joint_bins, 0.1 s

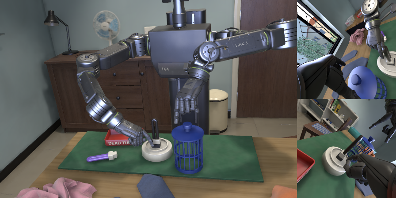R joints 85 29 -101 71 132 -56 -72, 559 -58 835, -1 9 -100, -11 99 9, 0, tips 27 65 80, 24 92 102, 4 34 53, -8 31 49, -18 31 46. L joints 109 46 -105 107 76 -55 39, 561 126 977, 6 4 -100, -88 48 -3, 61, tips 12 10 103, 14 -89 104, 5 -37 66, -8 -34 56, -18 -33 50. Torso joints 640. Camera 1291 283 1357, -86 -33 -39, -32 94 -9

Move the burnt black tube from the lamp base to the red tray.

128 128 128 128 128 128 128 0 128 128 128 128 128 128 128 128 128 128 128 128 128 128 128 128 128 128 130 126 129 128 186 129 126 129 128 131 129 128 128 128 128 128 128 128 128 128 128
